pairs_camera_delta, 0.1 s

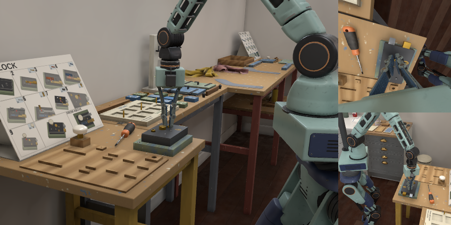R -3 29 1353, -3 97 24, 100 1 10, 7. Base. Camera 429, 4 -97 -25

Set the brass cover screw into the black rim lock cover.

position x=+0 y=+0 z=+0 rotation rx=+0.0 ry=+0.0 rz=-0.1 grip=-7
